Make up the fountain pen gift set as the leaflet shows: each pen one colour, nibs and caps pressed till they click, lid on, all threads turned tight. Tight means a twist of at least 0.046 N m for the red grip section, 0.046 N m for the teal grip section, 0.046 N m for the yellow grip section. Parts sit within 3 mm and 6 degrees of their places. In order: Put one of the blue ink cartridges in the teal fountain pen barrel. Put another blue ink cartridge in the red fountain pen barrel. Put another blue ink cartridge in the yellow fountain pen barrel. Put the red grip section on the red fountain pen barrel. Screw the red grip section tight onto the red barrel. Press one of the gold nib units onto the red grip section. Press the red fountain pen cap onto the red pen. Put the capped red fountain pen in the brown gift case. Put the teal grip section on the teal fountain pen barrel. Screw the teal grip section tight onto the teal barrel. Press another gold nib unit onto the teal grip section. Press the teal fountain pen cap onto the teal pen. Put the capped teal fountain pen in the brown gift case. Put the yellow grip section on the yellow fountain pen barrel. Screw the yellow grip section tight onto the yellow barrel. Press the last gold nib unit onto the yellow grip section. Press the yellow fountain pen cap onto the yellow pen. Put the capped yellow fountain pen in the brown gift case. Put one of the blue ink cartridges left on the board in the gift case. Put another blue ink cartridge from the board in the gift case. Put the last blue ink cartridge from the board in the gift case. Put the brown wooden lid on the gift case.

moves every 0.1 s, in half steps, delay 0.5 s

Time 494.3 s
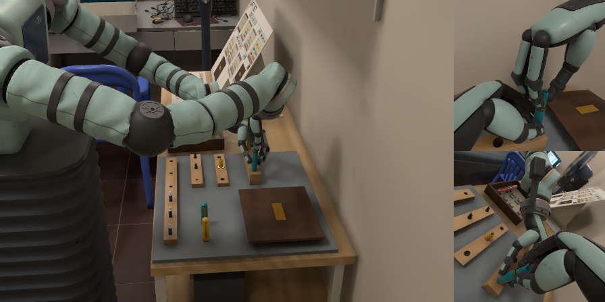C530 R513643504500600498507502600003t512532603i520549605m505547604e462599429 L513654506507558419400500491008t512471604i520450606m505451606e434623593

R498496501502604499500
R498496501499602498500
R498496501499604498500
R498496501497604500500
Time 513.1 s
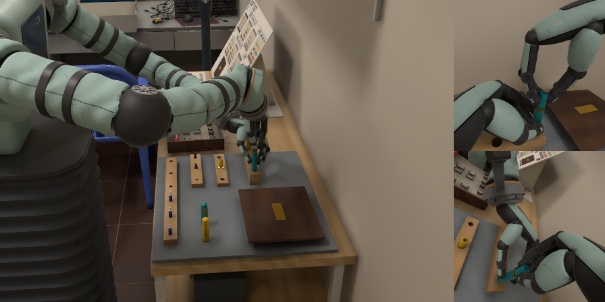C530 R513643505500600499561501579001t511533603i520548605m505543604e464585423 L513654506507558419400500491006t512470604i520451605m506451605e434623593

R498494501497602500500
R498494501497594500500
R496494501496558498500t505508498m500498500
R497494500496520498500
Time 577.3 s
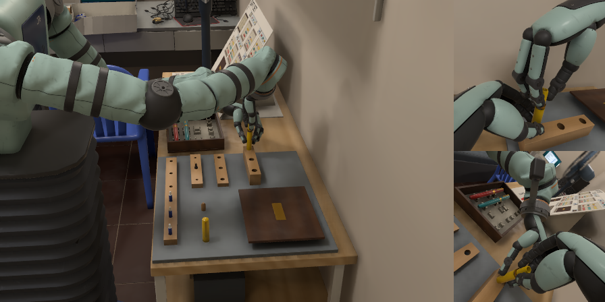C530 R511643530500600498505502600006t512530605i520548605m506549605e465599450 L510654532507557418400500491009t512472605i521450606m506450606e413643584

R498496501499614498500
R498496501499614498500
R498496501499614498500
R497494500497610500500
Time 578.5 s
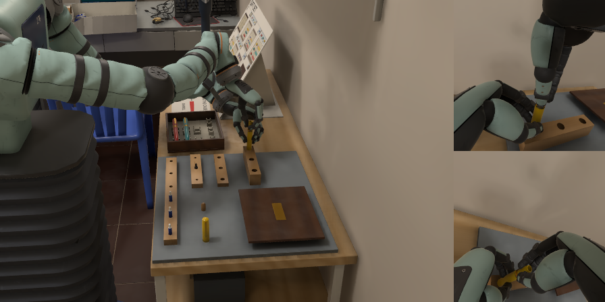C530 R511643531500600500580500440002t512533604i520547605m505547605e459599477 L510654532507557418400500491006t513469604i521450605m506450605e413643584

R498496494501414502500t500498500i500502500m500502500e528502413 Lt500501500i500498500m500498500
R498498494501394502500t500498500i500502500m500503500 Lt500502500i500498500m500497500
R498498494501388502500t500496500i500504500m500504500 Lt500503500i500497500m500497500
R498496494501386502500t500497500m500504500
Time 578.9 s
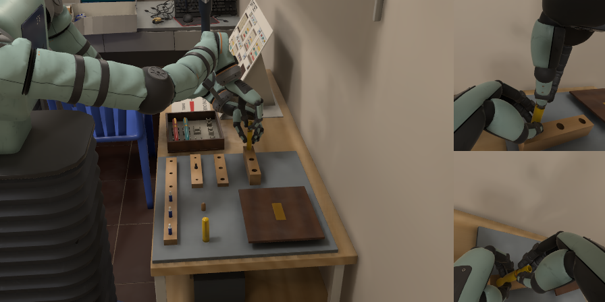C530 R510643531500600500582500442003t512532604i520547605m505547605e460599476 L510654532507557418400500491007t512470604i520450605m506450605e413643584

R497496497501386502500t501497500 Lt500503500
R499496498501386502500t501498500 Lm500499500
R500496497501386502500i500501500
R502496499501388502500t500498500m501501500
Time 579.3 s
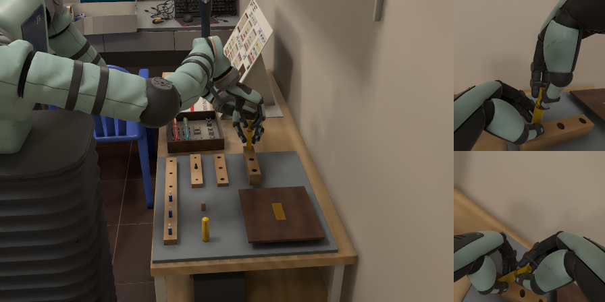C530 R510644531500600499600500505008t512530604i520550605m505550605e464600456 L510654532507557418400500491012t512472604i520447605m506448605e413642584

R502496499503388500500
R500496500504398502500 Li499500500
R498494501501410502500
R498494501500424500500
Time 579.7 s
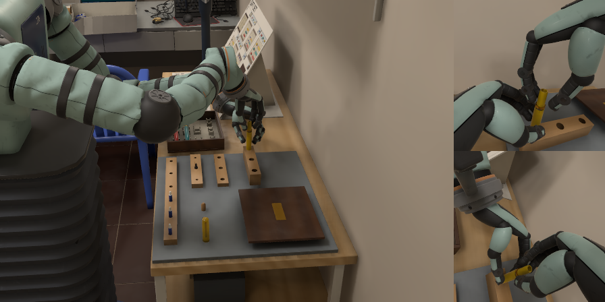C530 R510644530500600498561502579014t512526604i520553605m505553605e465598446 L510654532507557418400500491017t512475604i521445605m506446605e413642584

R496496501500456500500
R493496498500486500500
R496496495
hold
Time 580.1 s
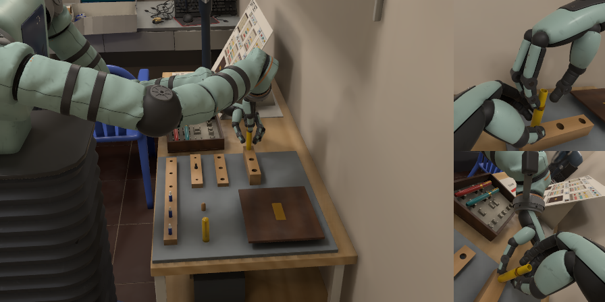C530 R511644530500600499484501599016t512525604i520554605m506554605e465596460 L510654532507558419400500491017t512475604i520445605m506446605e413642584

hold
R496496498499502498500t500502500i500497500m500497500 Lt500498500i500503500m500503500
R496496498500504500500t500504500i500495500m500495500 Lt500496500i500505500m500504500
R496496498500506500500 Lm500504500
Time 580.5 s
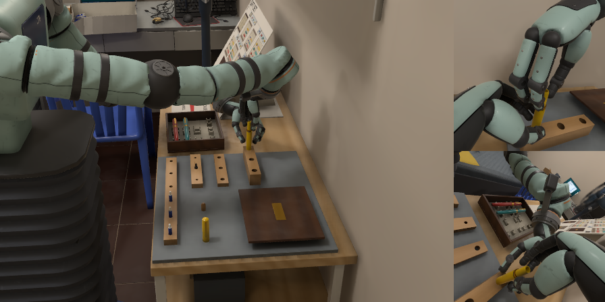C530 R511643531500600501457500590017t512525604i520554605m506554605e464593469 L510654532507557418400500491017t512475604i520445605m506446605e413642584

R497496497500514500500i500495500m500495500 Lt500496500i500505500m500505500
R497496497500550500500t500503501 Lt500497500i500505500m500505500
R496498495499586498500 Lt501500500i500501500m500505500
R493498495502602499500t500502500 Lt501498499i500502499m499501499
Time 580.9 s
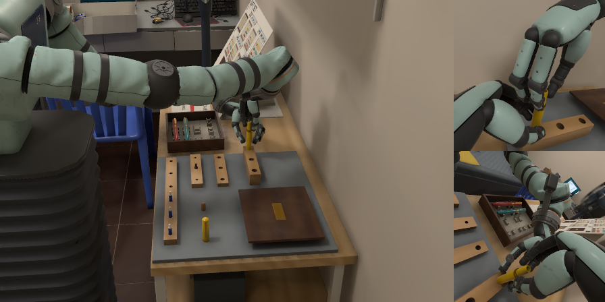C530 R511643531501600500458500591015t512526604i520552605m506553605e464593468 L510654532507557418400500491015t512475604i520446605m506447605e413642584

R495498497503608500500t501503498i499497499m500498499 Lt501493498i499504498m499502498
R494498500503612500500t502507497i499496498m499496498 Lt501489497i499506498m499503498
R494498502502612499500t502509497i499495498m499495498 Lm500504498
R497496503502612499500 Li499506498m500505498
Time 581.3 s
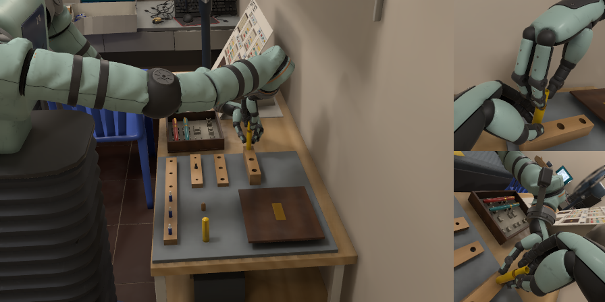C530 R511643531500600498486502599006t512529605i520548606m506547605e465598454 L510654532507557418400500491008t512472604i520450606m506451606e413642584

R498496501502612499500t502509497
R498496501499614498500i498494498
R500494500499614498500
R498494501499614498500e482494605
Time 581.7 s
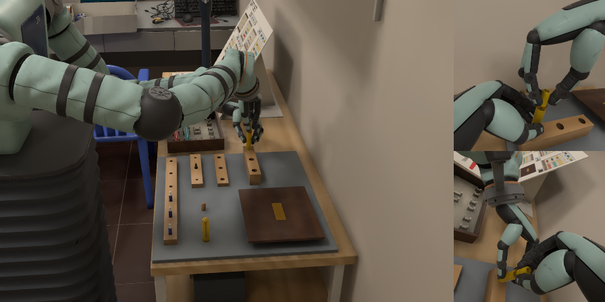C530 R510644530499600499564502577003t512530604i520546605m505546605e466596446 L510654532507558419400500491007t512470604i520451605m505451605e413642584

R497494500497610500500
R496494498496574498500
hold
Rt502507498i499495498
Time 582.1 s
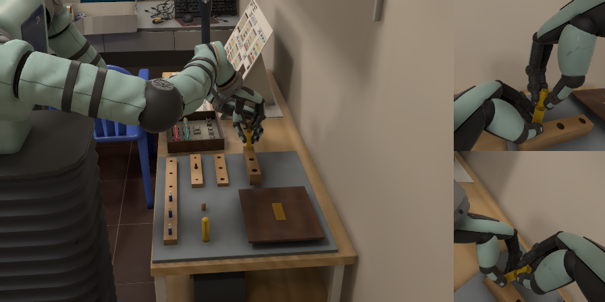C530 R510644531499600500600501501002t512531604i520546605m505545605e465597460 L510654532507557419400500491006t512470604i520451605m505452605e413642584

Rt502505499i499496499m500498500
R497496497500500500500
Rm500498499
R497496500
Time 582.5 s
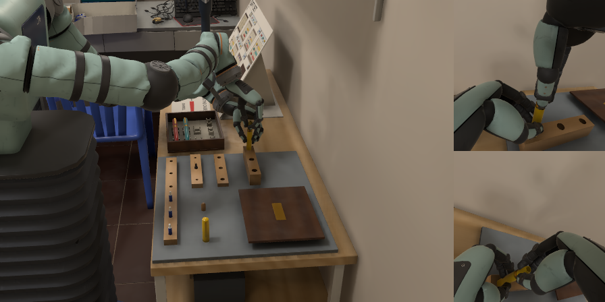C530 R511643531500600500580500441002t512531604i520546605m505545605e461595476 L510654532507557418400500491006t513470604i520451606m505452605e413643584

hold
R499496498
hold
hold
